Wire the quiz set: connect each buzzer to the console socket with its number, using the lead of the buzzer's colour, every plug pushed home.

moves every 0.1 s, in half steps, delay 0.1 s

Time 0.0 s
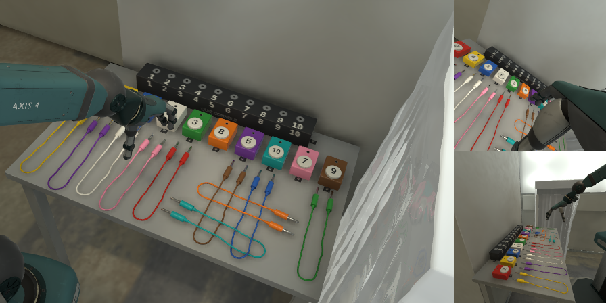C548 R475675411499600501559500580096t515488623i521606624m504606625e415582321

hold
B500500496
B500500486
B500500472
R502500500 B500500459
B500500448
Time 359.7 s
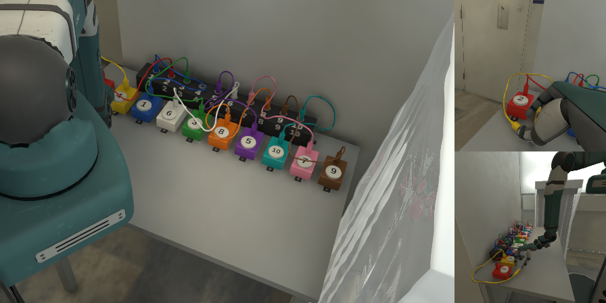C548 R427723483456580542542476588012t515528624i515566625m506543574e442601426

R489538513500498500500
R496530502498500500500
R500518494490504504500
R498508490482506509500
R495508486479508511500t498496501
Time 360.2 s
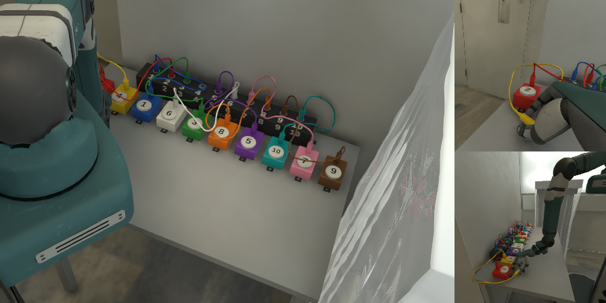C548 R425730484454580538543482589009t517531624i515567625m506543574e441608425

R495506484478508509500
R497504488486504507500t497494501
R500504494494502502500t497493501
Rt497493501
Rt496492501
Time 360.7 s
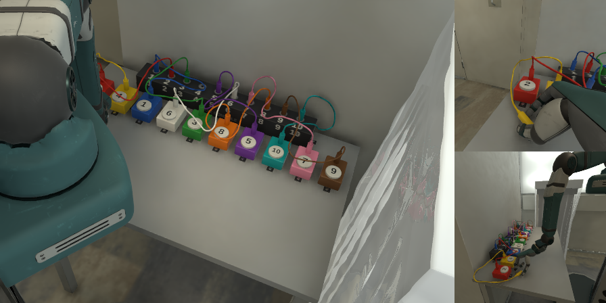C548 R424731482451582531547495588009t517531624i515566625m506544574e440604425

R500502498t496494501i500499500
R498502496496492492500t498499500i500497499
R496500494491482478500t499506499i501492498m500500498
R494498492487474471500t500511497i502487496m500500497
R492498494486470469500t499513496i502486496m500500497
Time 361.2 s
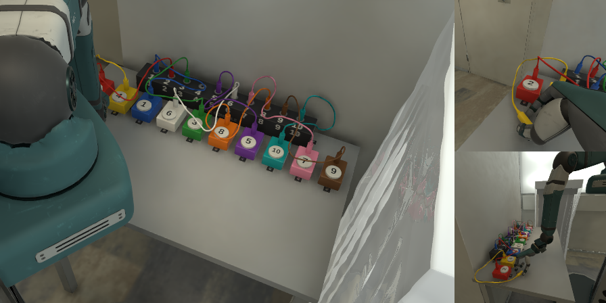C548 R423731481457588523539495592005t517533623i516562624m506544573e440602426

R492496494490468468500t499506498i501494498m500500497
R492496494492464466500t499502500i500498500m500500497
R490498495494462466500m500500497
R490498493496460466500m500500497
R490500493500458466500i500496499m500500497
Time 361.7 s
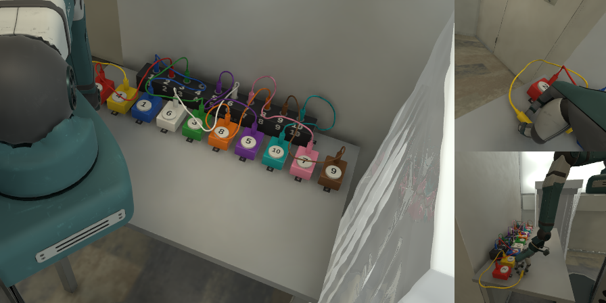C548 R422730479482598506505495600004t516534623i516561625m507544569e437596427

R490500495502456466500t500502500m500500497
R492500494504456468500i500498500m500501498
R492502492508456468500
R492502492512458469500t500501500i500499500m500500501
R494502492512460469500
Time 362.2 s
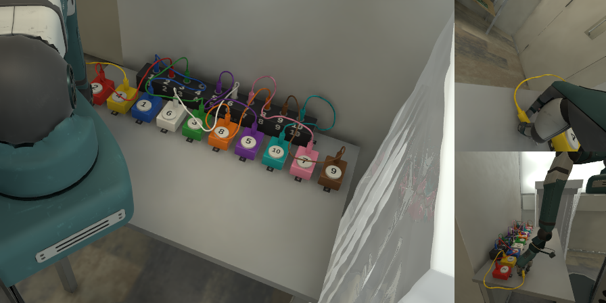C548 R421730478510599510464494593004t516534624i515562625m507545565e434594426

R496504492515462471500m500499502
R496504494519464471500t500501500i500497499
R496506494521464473500i500498499m500500502
R496506494523468475500t500499500i500498500m500500502
R498506494525472477500i500499500m500500503
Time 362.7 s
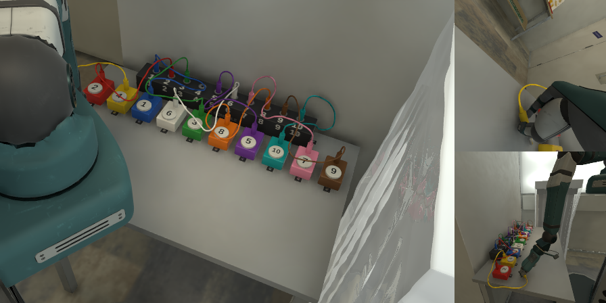C548 R420730477529590533433495574004t517534624i515562625m507544568e431596425

R500506492525474477500t499499500
R500508492525476479500m500500502
R498510494527480481500i500499500m499500502
R498508496521486487500t500499501
R500506498510494494500m500500502
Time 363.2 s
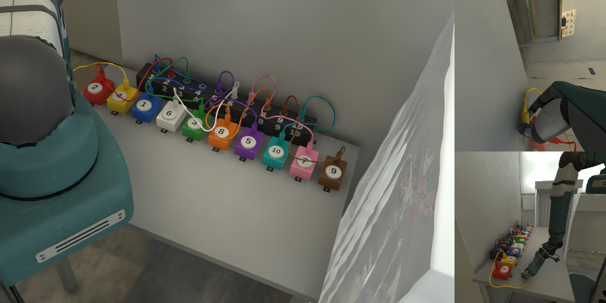C548 R420731476535573559417495556005t515534623i515563626m506543571e430603424

hold
R500502500
hold
Rt503503499i501494498
Rt504509497i502489496m500500498
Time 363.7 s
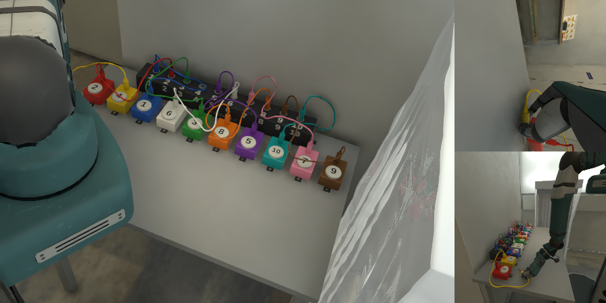C548 R420731476536570561416495554005t514533624i515563626m507543572e430605423

Rt504514495i503484494m500500497
Rt504515495i502486495m500500497
Ri502487496m500500497
Rt505515495m500500497
Rm500500497
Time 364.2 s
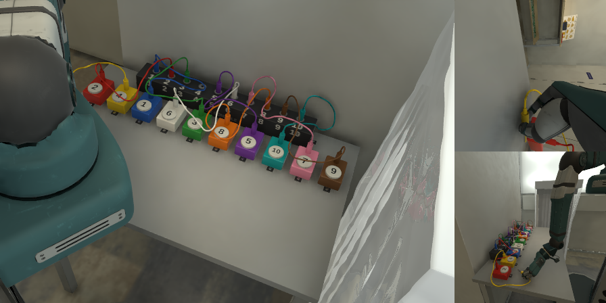C548 R420731476536570561416495554002t515534624i516559624m507543569e430605423

Rm500500497
hold
R500490500i502488496m500500497
R502468500
R504440502500506508500t503512496i501490497m500501498
R506416506499514518500t502507498i500495499
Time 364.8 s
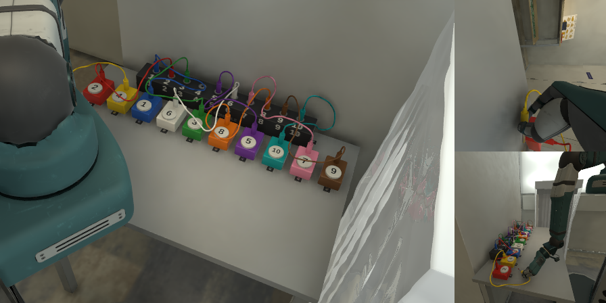C548 R421728476536571561416495554002t517534624i516560625m507544564e430601424

R508404508495522528500t502506498
R512398507494528538500t502508498i501493498
R516400509494534546500t501509497i501491497
R523410511494536548500t501511496i502489496
R527418515496536548500t501513496i502488496
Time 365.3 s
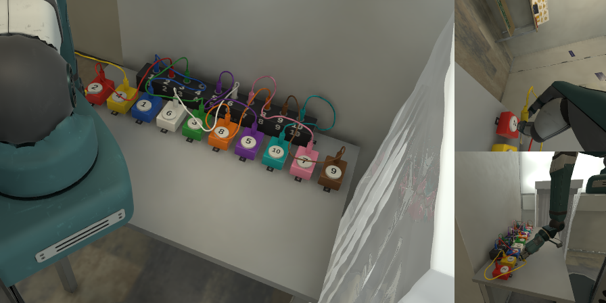C548 R422703477525582552434475571003t519534624i516560625m507544563e432577426

R531424516496536548500t501514495i502487495
R533428516496536548500
R539432516498536548500t500512496i502489496
R545436518500536548500t500511497i501491497
R551440519500538548500t500509498i501492498
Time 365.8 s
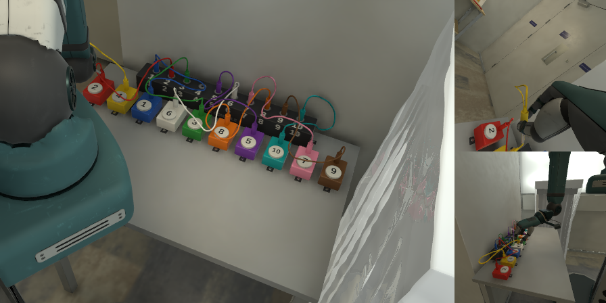C548 R429683481502590544478458588003t519535624i516560625m507544563e440560423

R561448519501538550500t500507498i501494498m500501499
R571456518503540550500t500506498i500495499
R583468518504542548500i501494498
R595482519506542548500i501495499
R595492519508538540500m500500501
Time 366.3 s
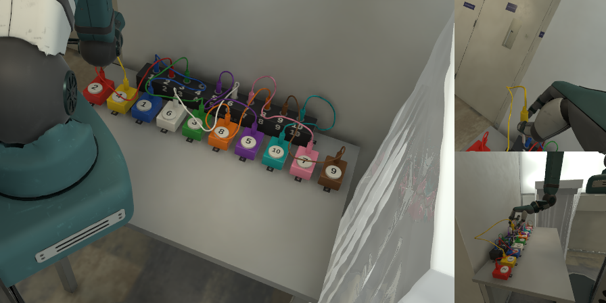C548 R445670486477584549531459586004t518534624i516561625m507545562e452551421

R585498516506532532500t501508498i501493498
R561500509505520520500t501509497i501491497
R528500503t501507498i501492498
R508500500500502500500t501506498i501494498
hold
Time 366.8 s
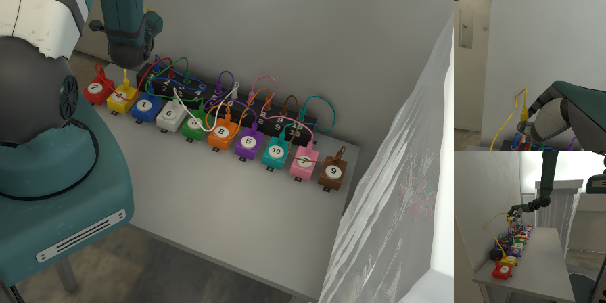C548 R462668491470575559560466573003t518535624i516560625m507545563e461554421

hold
hold
hold
hold
hold
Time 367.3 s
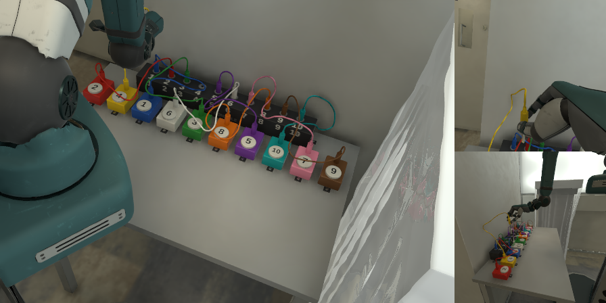C548 R463668490470575559560467573004t518534624i516560625m507545563e462554421

hold
R506500500
R530508500500506500500
R558516499502512502500
R582522500504518504500
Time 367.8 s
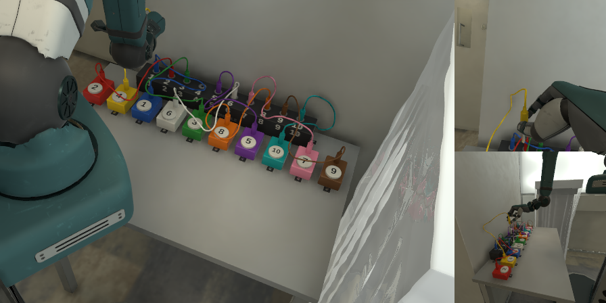C548 R465669491471575559561467572004t518534624i516560625m507545563e463554421

R600524503504522504500
R607528511504522506500
R609530521506522506500
R602532539506518504500t501509498i501492498
R591536554506514504500t501510497i501491497
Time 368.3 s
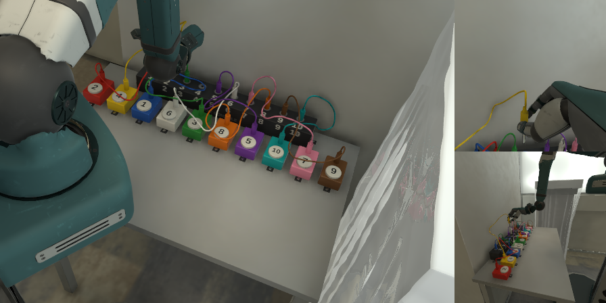C548 R491676494479571567574467558004t518534624i516560625m507545563e476564422

R573558550504510504500t501512497i502489497
R550580538504508502500t501513496i502487496
R527584519t501514495i502486495
R512578503502502500500
R504564498t501515495i502485495
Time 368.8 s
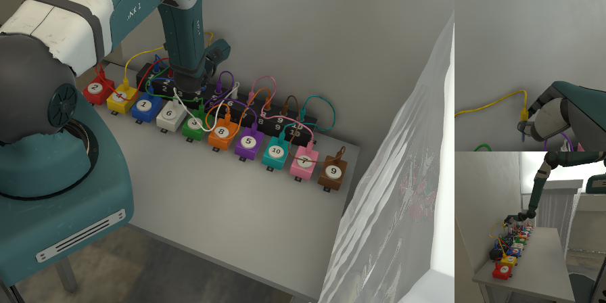C548 R506693506483568571580467551003t518535624i516560625m507545563e483586422

R502548498
R502526498t501513496i502488496m500500499
Rt500508498i501493498
Rt500506498i501494498
Rm499500500
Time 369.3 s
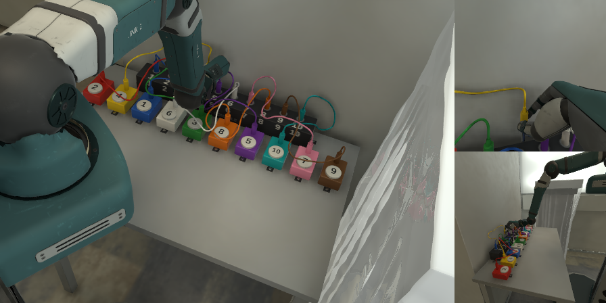C548 R507703505483568571580467550003t518535624i516560625m507545562e483597421

Rt501507498
Rm500500501
R500502502498500502500
R502508504490502508500
R500510502489502511500
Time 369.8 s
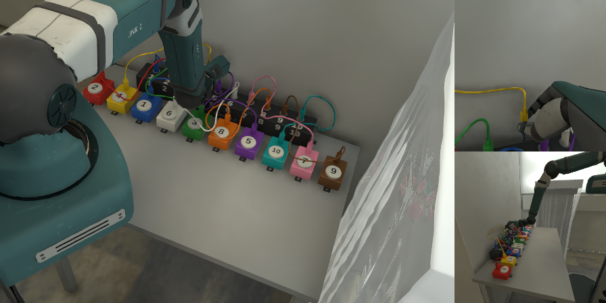C548 R507704505483568571580468550004t517534624i516560625m507545563e483597421

R496506498492502506500t501508497
R492504494t499507498
R490502493500498500500
R488500493
R490500493
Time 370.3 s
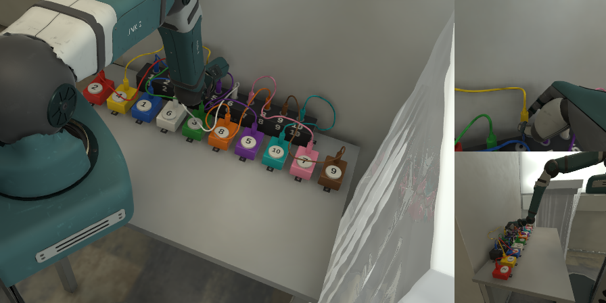C548 R505705505480571567582475551004t516534624i516560625m507545563e482596422

R492500494
hold
R498500500
hold
hold
R498498498498502508500
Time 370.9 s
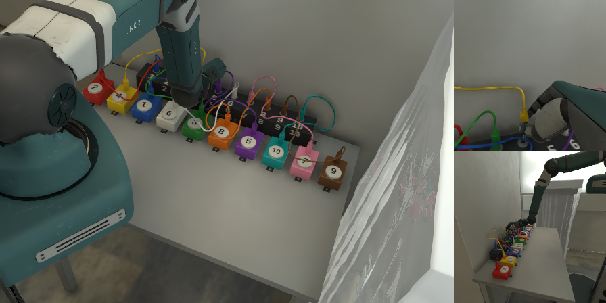C548 R504705504479571567582475552004t515534624i516560625m507545563e482595422

R494498498499504514500
R490500502
R488502509
R497502514
R505500520
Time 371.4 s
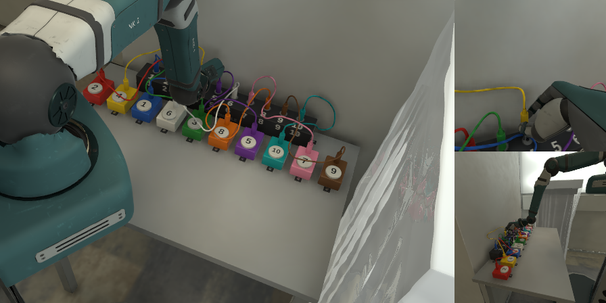C548 R502705504476570567584480551004t515534624i516560625m507545563e481594423

R513500519
R515500515
R512500507500502500500
R508500500
R500500492
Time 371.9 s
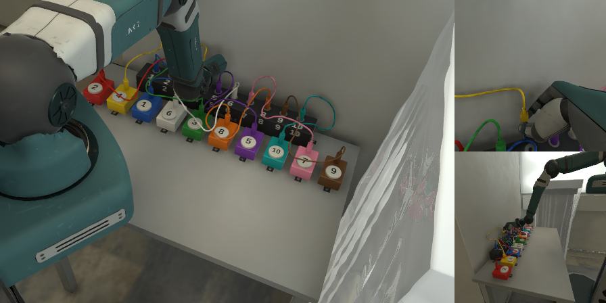C548 R504705509476570567584480550004t515534624i516560625m507545563e481597422

R493498486
R493498482
R497496482
R499496486
R499496490
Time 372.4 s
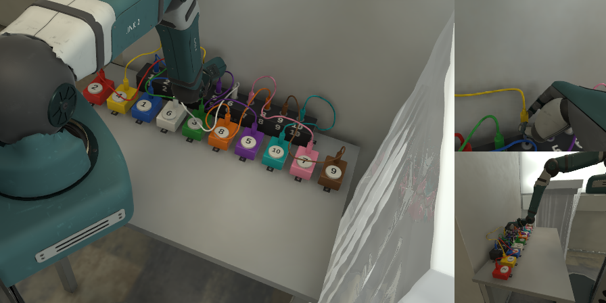C548 R503705505476570567584480550004t515534624i516560625m507545563e481595422

hold
hold
hold
R498492500498500504500
R498484504
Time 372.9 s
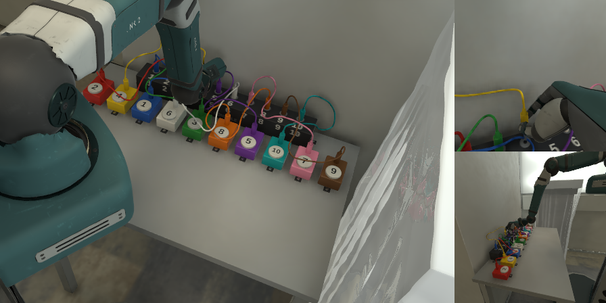C548 R503705504476570567584481550004t515534624i516560625m507545563e482594422

R497486516500500504500
R497496526500498502500
R499508522
R503512512
R502512504
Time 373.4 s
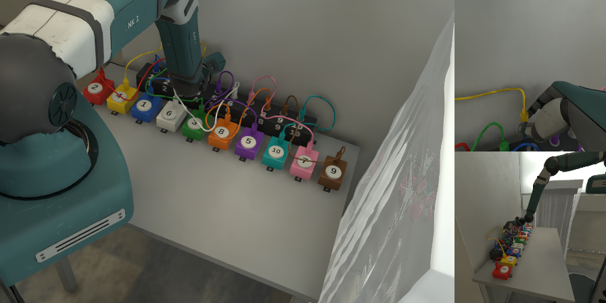C548 R502704508475570567585483550004t515534624i516560625m507545563e481593423

R502512498
R500506492
R497502484
R497500480
R499500482500502500500
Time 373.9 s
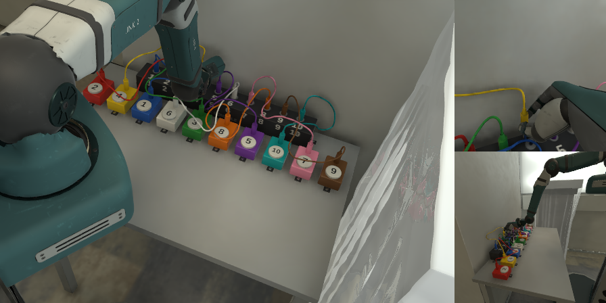C548 R502706506475570567585482550004t515534624i516560625m507545563e481595422

R505498486
R507500490500502500500
hold
R502500498
hold
hold
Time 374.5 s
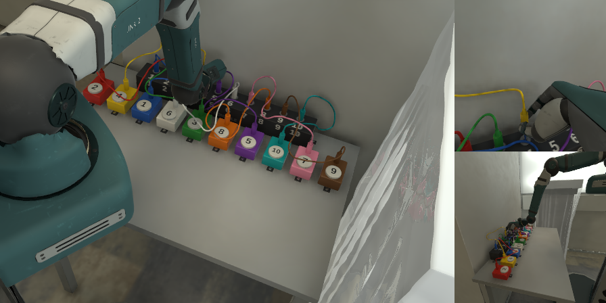C548 R503705504476570567585482549004t515534624i516560625m507545563e482594422

R500502500500500502500
R500504502498502504500
R500508502
R500510500
hold
hold
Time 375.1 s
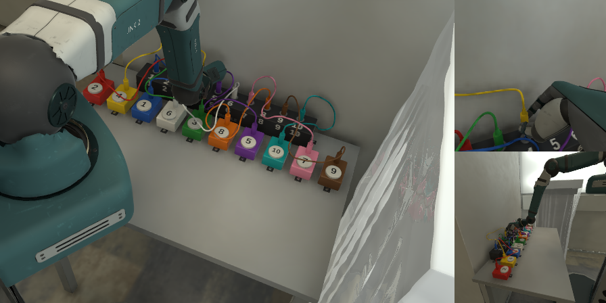C548 R503707504475570567586484549003t515534624i516560625m507545563e482595422

hold
R500502500t502510497i502491497
R502504500500502502500i502490497
R500508500500502504500
R500512500i501490497
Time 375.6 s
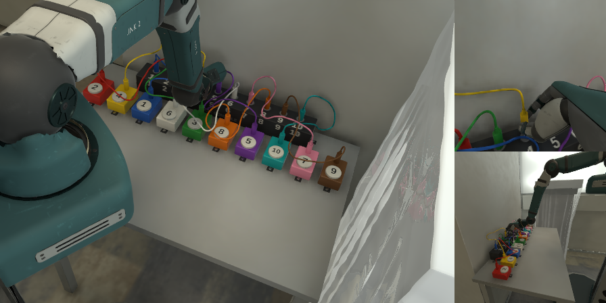C548 R504708504475570567586485548003t515534624i516559625m507545563e482596422

R500512500
R500508498
R500506498t501513496i502488496
Rt501515495i502485495
Rt501517494i502483494
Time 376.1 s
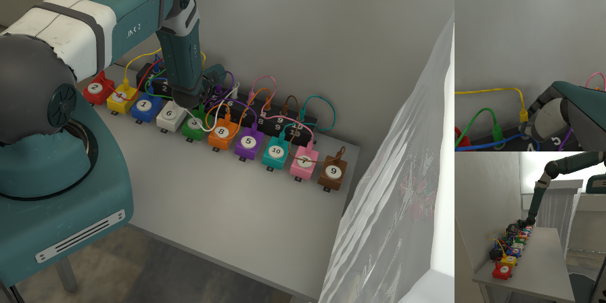C548 R503709504474569567587486548003t516535624i517559625m507545563e482598422

Rt502520492i503481492
R500506500t502523490i504478490
R500508500t502523491
R500508500
R500510500
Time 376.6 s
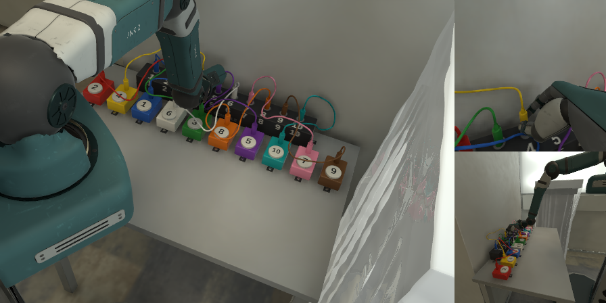C548 R503710504474569567587486548002t516536624i518559625m507545563e482598422

hold
R500510500
hold
hold
R500504500
R500500500t501516494i501483493m500499502
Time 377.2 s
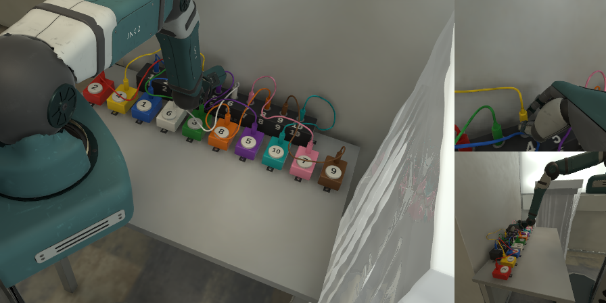C548 R503710504474569567587486548002t516536624i518559625m507545563e482599422

R500490502496502506500t499504499i499494498m499498507
R500478502493506514500t499496500i498503500m499500508
R502468502491508516500t500495500i498505500m500500507
R502466502493506514500t501495500i498505500m500501505
R500480500495504510500i499503500m500500505
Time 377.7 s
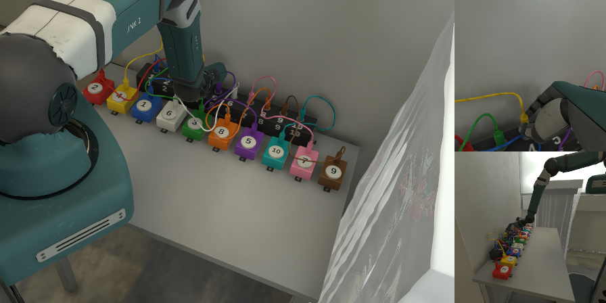C548 R503707504471570565589495545006t515532624i516561625m506544570e482593422

Rt500499500i499500500m500500505
Ri500499500m500500504
hold
hold
Rt500504500i500496500m500500498
hold
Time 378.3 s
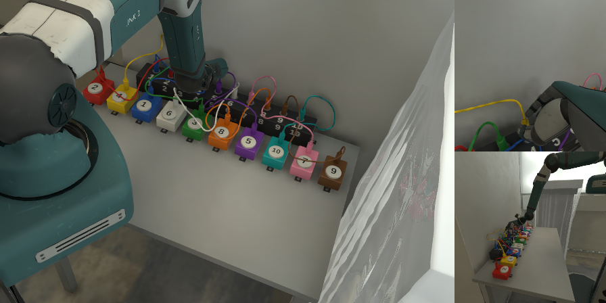C548 R503704504469570564590500543009t515530624i515563625m506544577e482589423

Ri500496500m500500498
Rt500503500i501496500
Rt500503500i501496500
Ri501496500
R500500500500500500500t500503500i500495500
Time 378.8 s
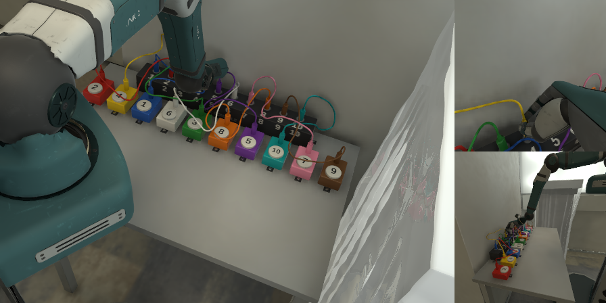C548 R503704504469571564590500543001t515535624i516557625m506544575e482589423

Rt500503500i499500500
Rt500502500i500497499
Rt500506498i501492497m500500498
Rt500506498m500500497
Rm500500497
R500504500i501494498m500500497
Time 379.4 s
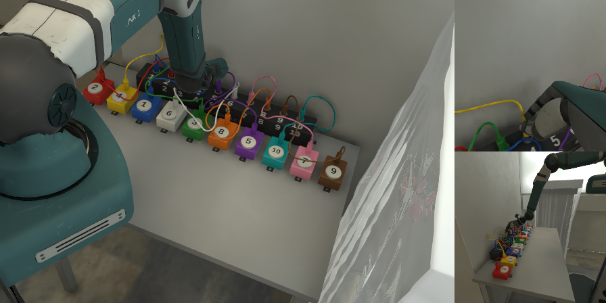C548 R503704504469571564590500543000t515537624i516555625m506544573e482589423

R500512500m500500497
R500520500i501493498m500500497
R500526498m500500497
R498528496m500500497
R498534496
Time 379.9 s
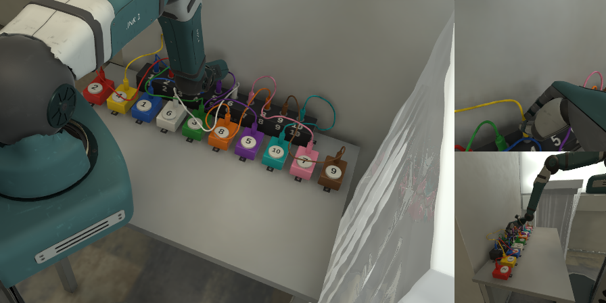C548 R504706504470570565590499543000t516536624i516554625m506544568e482591422

R498534498
R498526498
R498522496m500500501
hold
hold
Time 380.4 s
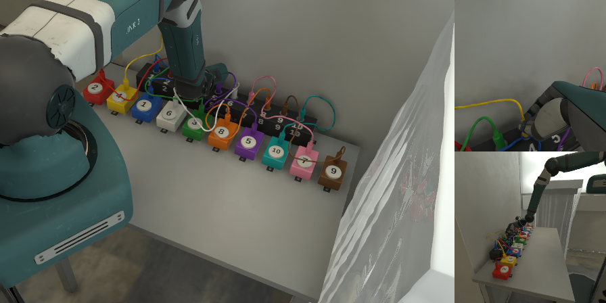C548 R504708504470570565590499543000t517536624i517554625m506544566e482594422

R496512498i501495498m500500501
R496504498t498503499i500498499m500500502
R496502498t498498500i499505500m500499504
R498500496t499494500i499509500m500498504
R503488482500502500500t499493500i499510500m500499504
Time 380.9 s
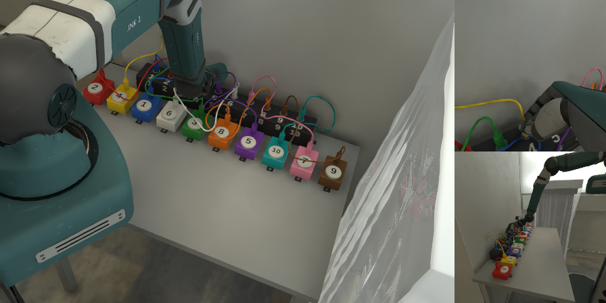C548 R504708504470570564590500543000t516536624i516555625m506543569e482593422

R508474468500502498500i499509500m500500503
R498472460499490480500i499504500m500501503
R486482459500476460500i499500500m500501502
R478492465499470448500i500499500m500501501
R475500471499468442500
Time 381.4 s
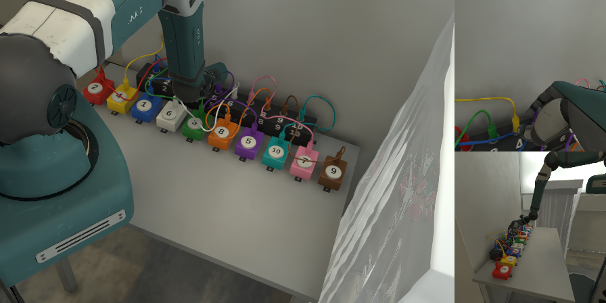C548 R504703495476575562586487550010t515529624i515566625m506543574e483586422

R471506473499468440500
R471510477499470442500
R476524493499474446500
R484538507500478452500
R493540516501488472500
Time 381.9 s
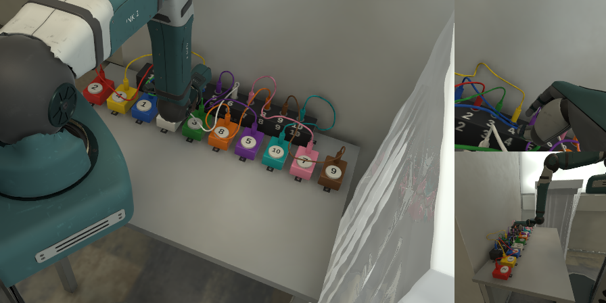C548 R498706489502582558551449570010t515529624i515565625m506543574e481591423

R497532518499496490500
R499518512
R500506504500500500500
hold
hold
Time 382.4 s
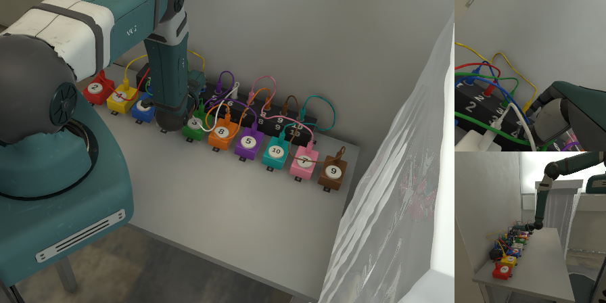C548 R498713492509581558539444573010t515529624i515565625m506543574e479600422

Rt500504500i500496500
hold
Ri500496500
Rt500503500i501496500
Rt500503500i501496500
Ri500496500
Rt500503500i500496500
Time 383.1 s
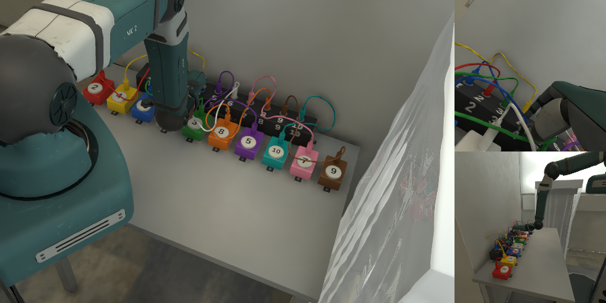C548 R498712492509581558539444573002t516534624i516559625m506543574e479600422

Rt499503500i500496500
Rt499503500i500495500
Rt500498500i501495500
Rt500498500i501494499
Ri501494498
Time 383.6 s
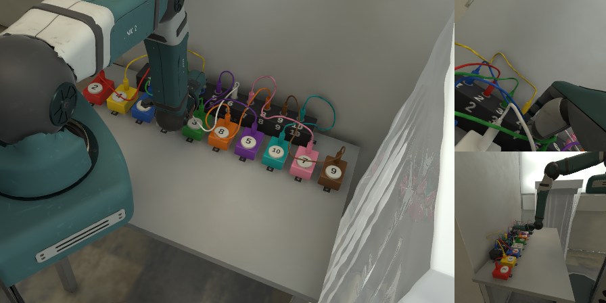C548 R498712492509581558539444573000t515536624i516554626m506543574e479600422

Rt500506499i501494498
Rt501519494i503483493m500500498
Rt503530487i505473485m500500497
Rt504532484i507469482m500500497
Ri506470482m500500497
